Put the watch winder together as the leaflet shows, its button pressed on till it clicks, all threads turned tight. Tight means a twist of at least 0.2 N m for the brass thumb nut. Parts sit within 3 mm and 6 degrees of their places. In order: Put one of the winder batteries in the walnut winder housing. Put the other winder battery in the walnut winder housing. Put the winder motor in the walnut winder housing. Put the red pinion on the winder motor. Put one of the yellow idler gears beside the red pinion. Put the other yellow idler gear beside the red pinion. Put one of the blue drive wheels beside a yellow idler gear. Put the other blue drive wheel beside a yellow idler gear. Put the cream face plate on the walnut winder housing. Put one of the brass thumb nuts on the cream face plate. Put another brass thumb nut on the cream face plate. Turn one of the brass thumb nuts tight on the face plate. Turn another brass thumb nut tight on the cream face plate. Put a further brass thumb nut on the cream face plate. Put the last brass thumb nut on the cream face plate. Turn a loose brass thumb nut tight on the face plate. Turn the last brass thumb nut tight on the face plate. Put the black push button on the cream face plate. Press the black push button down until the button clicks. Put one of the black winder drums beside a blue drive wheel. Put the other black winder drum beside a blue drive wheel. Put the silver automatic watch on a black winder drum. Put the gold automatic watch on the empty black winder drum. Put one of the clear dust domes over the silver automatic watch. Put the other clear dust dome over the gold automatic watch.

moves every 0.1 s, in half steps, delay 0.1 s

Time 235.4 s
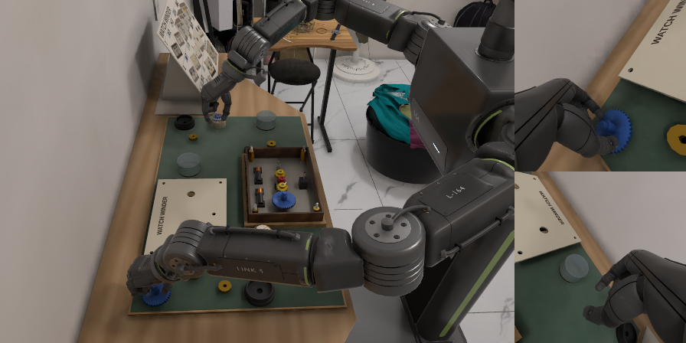C541 R477647467500600501408500462014t513521605i512558606m505536562r492534555l482533550e549592532 L454672360500600500595500470017t513481605i513440605m505464562r492466556l482467549e547610336

hold
hold
Lt500495500i500504500
hold
Lt499495500i500504500
Lt499495500i500504500
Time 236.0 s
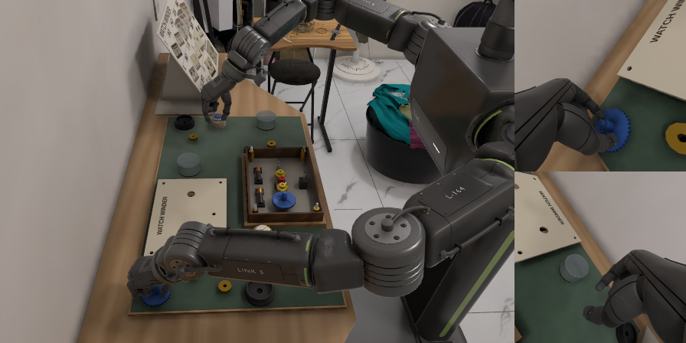C541 R477647467500600501408500462014t513521605i512558606m505536562r492534555l482533550e549592532 L454673360500600500595500470011t513477605i513444605m505464562r492466556l482467549e547611336

Lt500496500i500504500
Lt500495500i500504500
Lt500495500i500504500
Lt500499500i501505500
Lt501497499i501504499
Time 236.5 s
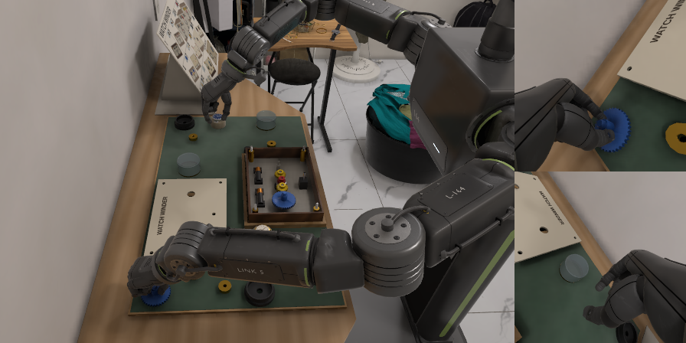C541 R477647467500600501408500462014t513521605i512558606m505536562r492534555l482533550e549592532 L454672360500600500595500470004t512473605i513448606m505464562r492466556l482467549e547610336

Lt501492497i501507497m500500498r500500498l501500499
Lm500500497l501500498
Lt501490497i501507498r500500497
Lt500491498m500500497l500500498
Lt500492498i501508498m500500497r500500498l500500498
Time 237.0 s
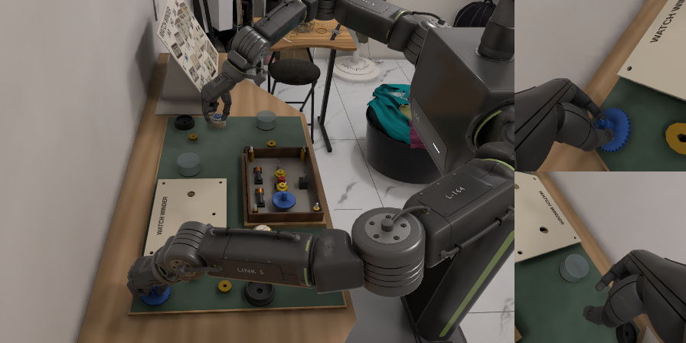C541 R477647467500600501408500462014t513521605i512558606m505536562r492534555l482533550e549592532 L454673360500600500595500470003t513471604i513448605m505464559r492466553l482467547e547611336

Lr500500498
Lt501492498m500500497r500500498l500500498
L502496501
L504480501m500500498r500499498l500499498e495486503
L507460506
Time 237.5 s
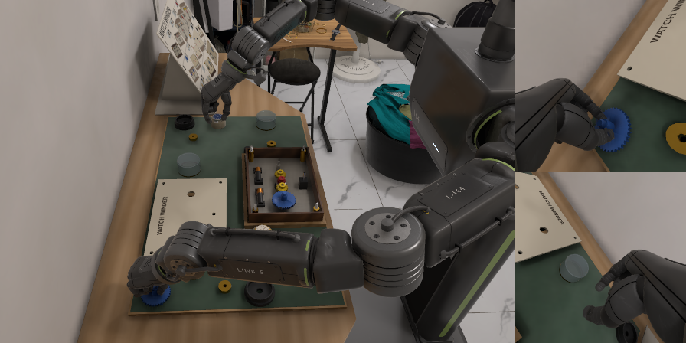C541 R477647467500600501408500462014t513521605i512558606m505536562r492534555l482533550e549591532 L454672360500600500595500470003t512471605i513448605m505463555r492466550l482466545e547610336

L519436522500502500500
L533424543500504500500
L551430567500504500500m500499499r500499499
L566448590500506500500
L574470603e510464486
